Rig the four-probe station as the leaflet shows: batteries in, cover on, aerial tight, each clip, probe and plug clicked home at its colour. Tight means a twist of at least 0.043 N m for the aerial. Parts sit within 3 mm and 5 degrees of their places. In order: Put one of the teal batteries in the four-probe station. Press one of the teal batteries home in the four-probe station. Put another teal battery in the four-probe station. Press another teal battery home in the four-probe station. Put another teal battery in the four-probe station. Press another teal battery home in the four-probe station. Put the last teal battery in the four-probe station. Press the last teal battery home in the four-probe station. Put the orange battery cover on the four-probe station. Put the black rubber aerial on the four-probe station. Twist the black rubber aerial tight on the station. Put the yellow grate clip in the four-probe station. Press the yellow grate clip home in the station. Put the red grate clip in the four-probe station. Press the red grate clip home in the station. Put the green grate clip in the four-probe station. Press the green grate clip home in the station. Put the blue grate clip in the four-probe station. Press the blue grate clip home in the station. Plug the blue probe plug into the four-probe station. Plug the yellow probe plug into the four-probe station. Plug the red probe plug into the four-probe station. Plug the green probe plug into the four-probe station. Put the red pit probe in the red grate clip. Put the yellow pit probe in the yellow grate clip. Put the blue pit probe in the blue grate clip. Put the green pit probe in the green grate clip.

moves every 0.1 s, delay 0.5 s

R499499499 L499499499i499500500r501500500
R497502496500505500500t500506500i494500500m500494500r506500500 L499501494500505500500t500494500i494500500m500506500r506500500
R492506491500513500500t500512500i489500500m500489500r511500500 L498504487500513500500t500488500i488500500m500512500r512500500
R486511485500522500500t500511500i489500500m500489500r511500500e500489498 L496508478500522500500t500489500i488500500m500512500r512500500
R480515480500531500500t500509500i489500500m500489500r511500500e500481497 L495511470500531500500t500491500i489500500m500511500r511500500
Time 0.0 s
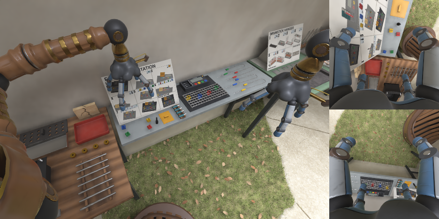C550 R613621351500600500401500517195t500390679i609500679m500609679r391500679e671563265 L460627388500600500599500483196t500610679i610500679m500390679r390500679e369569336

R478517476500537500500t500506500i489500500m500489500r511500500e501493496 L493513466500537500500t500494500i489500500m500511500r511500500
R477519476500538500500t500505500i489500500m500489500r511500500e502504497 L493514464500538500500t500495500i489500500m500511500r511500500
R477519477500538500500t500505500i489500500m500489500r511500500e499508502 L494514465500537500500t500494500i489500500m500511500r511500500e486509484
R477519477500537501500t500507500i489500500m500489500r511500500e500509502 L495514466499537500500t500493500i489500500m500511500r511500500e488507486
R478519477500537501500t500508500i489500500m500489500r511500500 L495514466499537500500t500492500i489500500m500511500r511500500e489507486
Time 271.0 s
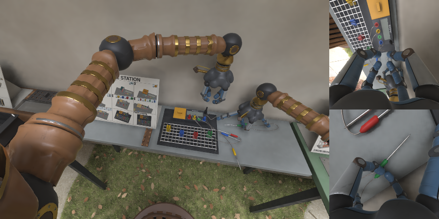C550 R622691382501600504517496598002t500491657i646500657m500513663r354500658e656606282 L564639388500600500461500592030t500524679i525500679m500475679r475500679e462564364

hold
Rt500495504i499500501m500493495r501500500
Rt500497503i493500506m500489493r504500504
Rt500498502m500489492r507500506
Ri492500506r508500506
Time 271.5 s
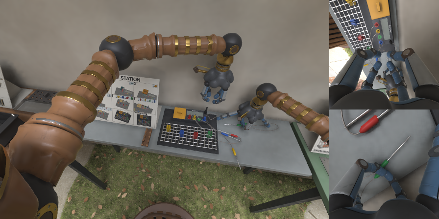C550 R622691383501600504517496598000t500495657i646500657m500511665r354500658e656606282 L564639388500600500461500592030t500524679i525500679m500475679r475500679e462564364

Ri492500506r508500506
Ri492500506r508500506
Ri492500505r508500505
R500504498i492500505m500488492r508500505
R500501498t500502500i492500505m500483487r508500505
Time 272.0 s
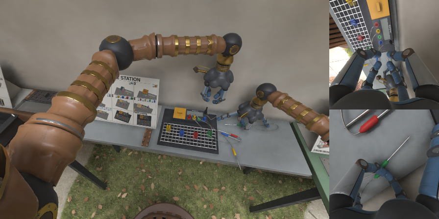C550 R622691383501600504517496598000t500495657i640500662m500510665r359500662e656606282 L564639388500600500461500592030t500524679i525500679m500475679r475500679e462564364

R500498498t500505498i492500505m500481484r508500505
R499495498i492500505r508500505
R499492498t500502500i491500505m500487490r509500505
R499489499t500498502i491500504m500494495r509500505
R499485499t500497502i496500502m500496496r505500502
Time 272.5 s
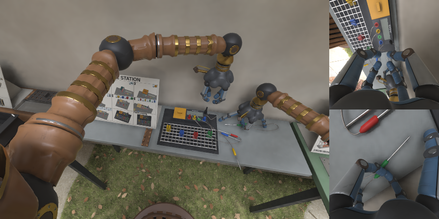C550 R622691382501600504517496598000t500495658i630500670m500510665r370500669e656606282 L564639388500600500461500592030t500524679i525500679m500475679r475500679e462564364

R499478499i503500498r498500499
R499471499i508500496r492500496e503485505
R499470499i510500495r490500495e503484506
R499475499t500499501i508500495r492500495e502488505
R499486499i506500496r495500496
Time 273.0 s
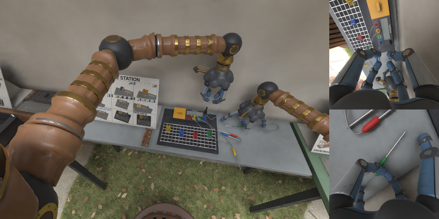C550 R621687382501600504517496598000t500493660i618500676m500509665r381500676e657604281 L564639388500600500461500592030t500524679i525500679m500475679r475500679e461564364

Rr497500497
Rr497500498
Ri502500499
hold
Rt500497501i504500497m500500498r496500498
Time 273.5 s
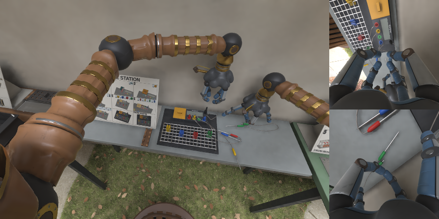C550 R622674382501600505517495598000t500492660i628500671m500508664r372500671e659597281 L564639388500600500461500592030t500524679i525500679m500475679r475500679e462564364

Rt500493502i510500493m500506499r490500493
Rt500491502i513500490m500510500r487500490
Ri511500492m500510501
Ri506500495r494500495
R500499499m500502500
R507504495
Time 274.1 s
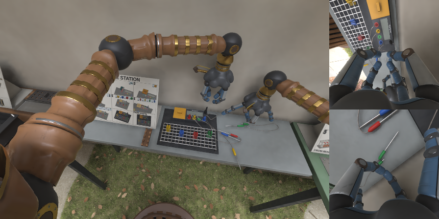C550 R621674382501600504517496598000t500490661i633500667m500508662r366500667e659597281 L564639388500600500461500592030t500524679i525500679m500475679r475500679e461564364

R515510491
R518513490
R517512490
R510507493
R503502497
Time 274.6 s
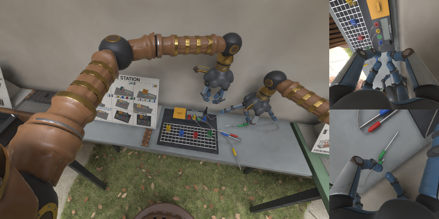C550 R622674382501600504517496598016t500482663i646500658m500518663r354500657e660597280 L564639388500600500461500592030t500524679i525500679m500475679r475500679e462564364

hold
hold
R503498492498508499500e500498501
R509496482497517499500e503498494
R516495472496526498500e505501486
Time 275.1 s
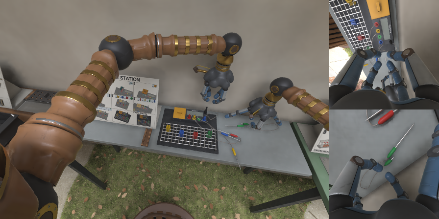C550 R630680378500600504517496598016t500482663i646500658m500518663r354500657e661600275 L564639388500600500461500592030t500524679i525500679m500475679r475500679e461564364

R519494465494534497500e506503481
R521494462494537496500e505505481
R520494463494536496500e505504481
R516496469495530496500e503503486
R511497478496521496500e502501492
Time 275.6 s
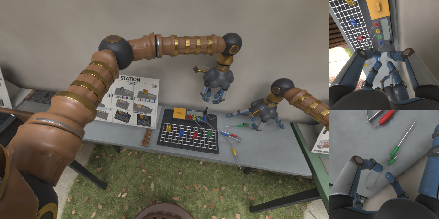C550 R633680372502600501534498594016t500482663i646500658m500518663r354500657e663600270 L564639388500600500461500592030t500524679i525500679m500475679r475500679e462564364

R505498489498511498500
R501498496499503499500
hold
hold
R487504498
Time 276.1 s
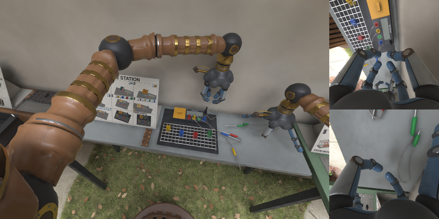C550 R644677354506599490583501556016t500482663i646500658m500518663r354500657e666602260 L564639388500600500461500592030t500524679i525500679m500475679r475500679e461564364

R476510497
R473512497
R477512497
R485513498
R495512499
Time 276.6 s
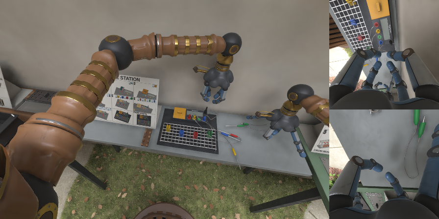C550 R645677352507599488586500551016t500482663i646500658m500518663r354500657e665602260 L564639388500600500461500592030t500524679i525500679m500475679r475500679e461564364

R499511497e498503502
R498510494
R497505489
R496501484
R497499481
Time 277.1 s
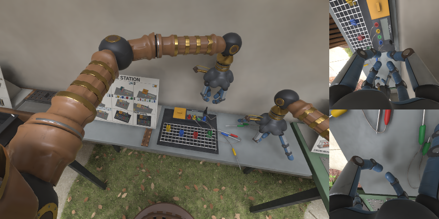C550 R634684351507599488586500551016t500482663i646500658m500518663r354500657e663608261 L564639388500600500461500592030t500524679i525500679m500475679r475500679e462564364

R496498481
R497494485
R498490490
R500484497499500500500e503491504
R504481504e504487509
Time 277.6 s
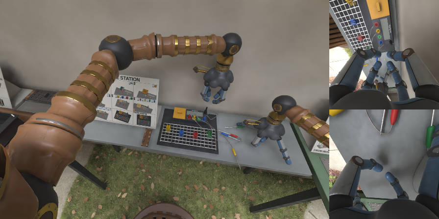C550 R633688346507599488586500551016t500482663i646500658m500518663r354500657e664610255 L564639388500600500461500592030t500524679i525500679m500475679r475500679e461564364

R515482515
R525485524
R526488524
R520491519
R511494510
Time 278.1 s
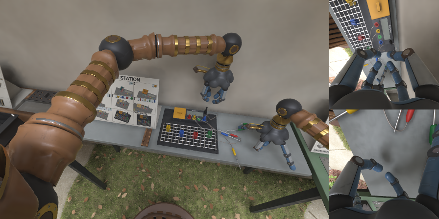C550 R633683341507599488586500551016t500482663i646500658m500518663r354500657e665607253 L564639388500600500461500592030t500524679i525500679m500475679r475500679e461564364

hold
R499499499
hold
R498500498
R492506492e499504497
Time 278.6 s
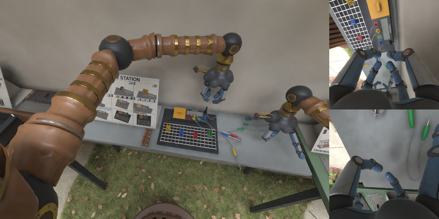C550 R644677352506599487586501551016t500482663i646500658m500518663r354500657e665602260 L564639388500600500461500592030t500524679i525500679m500475679r475500679e461564364

R486512486e499507493
R485513485501500499500
R489512489
R494512494
R497512497
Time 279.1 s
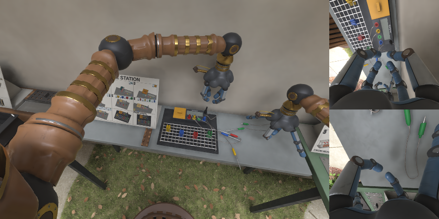C550 R644677352507599488586500551016t500482663i646500658m500518663r354500657e666603259 L564639388500600500461500592030t500524679i525500679m500475679r475500679e461564364

R498511496
R498508493
R497504488
R496500483e502501489
R496499481e502500487
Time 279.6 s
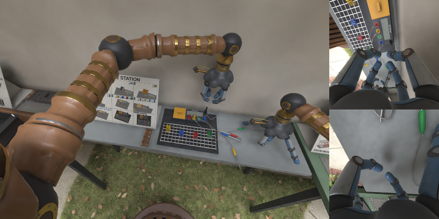C550 R639685347508599488586499551016t500482663i646500658m500518663r354500657e665608255 L564639388500600500461500592030t500524679i525500679m500475679r475500679e461564364

R496498482e502500488
R496495485
R498491489
R500486496
R503483505
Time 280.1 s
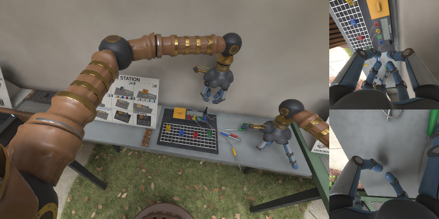C550 R638688341508599489586499551016t500482663i646500658m500518663r354500657e665609249 L564639388500600500461500592030t500524679i525500679m500475679r475500679e461564364

R508488521
R513496535e497493534
R513499539e495493537
R512500534e494496532
R507504521e495500520
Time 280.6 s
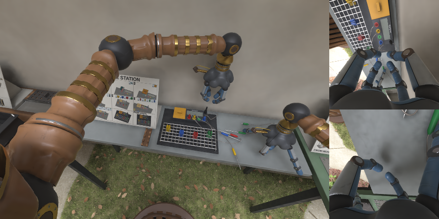C550 R638684336508599489586499551016t500482663i646500658m500518663r354500657e666607246 L564639388500600500461500592030t500524679i525500679m500475679r475500679e461564364

R502508508e496503510
R500510501
R499511498
R498508492
R497503486
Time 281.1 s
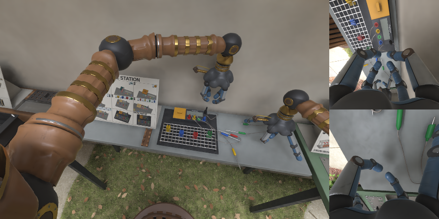C550 R645683353507599487586500551016t500482663i646500658m500518663r354500657e664604261 L564639388500600500461500592030t500524679i525500679m500475679r475500679e461564364

R496499483
R496496483
R497488490e503495496
R498481500500499501500e503490505
R495484511500492501500e501490514
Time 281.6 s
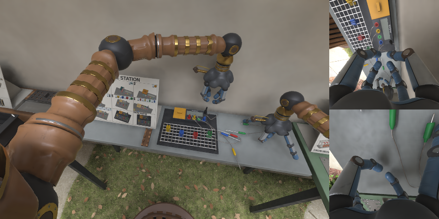C550 R645688352507599488586500551016t500482663i646500658m500518663r354500657e664607258 L564639388500600500461500592030t500524679i525500679m500475679r475500679e461564364

R489490521501482502500e498492521
R483494533503472504500e495493529
R479495541504464505500e493491534
R477496543504461505500e491492536
R478496540504463505500e490493534
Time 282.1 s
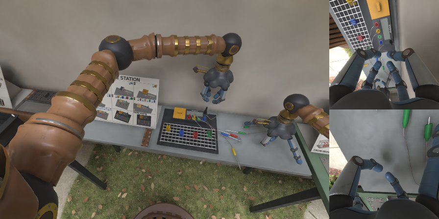C550 R644683349507599489585500553016t500482663i646500658m500518663r354500657e666605257 L564639388500600500461500592030t500524679i525500679m500475679r475500679e461564364

R482497531503471504500e491495527
R489497522503481503500e493497519
R494498510502490502500
hold
R499499499
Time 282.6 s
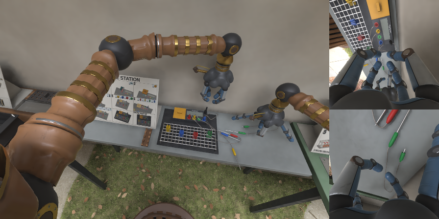C550 R634681369503600497539501592016t500482663i646500658m500518663r354500657e662600273 L564639388500600500461500592030t500524679i525500679m500475679r475500679e461564364

hold
R497500499501499499500
R488507499501493499500
R480516498500488500500
R478521498500487500500
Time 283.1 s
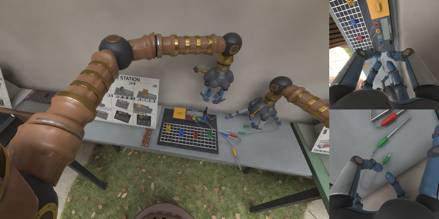C550 R630680377499600500514500599016t500482663i646500658m500518663r354500657e661598277 L564639388500600500461500592030t500524679i525500679m500475679r475500679e461564364

R482520498500489499500
R490517498500493499500
R496513498
R499506499
Rt500500501
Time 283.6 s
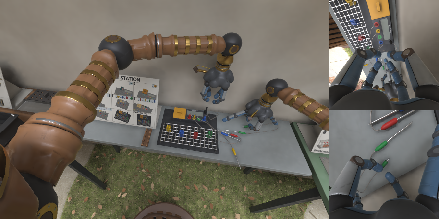C550 R624685377500600500502500600016t500482663i646500658m500518663r354500657e659602279 L564639388500600500461500592030t500524679i525500679m500475679r475500679e461564364

hold
Rt500499502
hold
Rt500498502
hold
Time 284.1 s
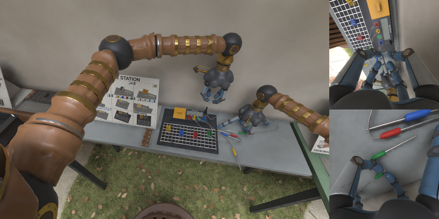C550 R621692377501600500493500600015t500483662i646500658m500518663r354500657e657604280 L564639388500600500461500592030t500524679i525500679m500475679r475500679e462564364

hold
Rt500501501m500498500
Rt500504500m500495500
Rt500504500
Rt500504500m500495500
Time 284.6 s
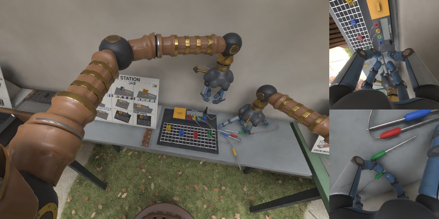C550 R621692377501600500493501600014t500483662i646500658m500518663r354500657e657604280 L564639388500600500461500592030t500524679i525500679m500475679r475500679e462564364

Rt500504500m500495500
Rt500504501
Rt500504501m500496501
Rt500500499m500499499
Rt500501497i495500504m500495496r503500503
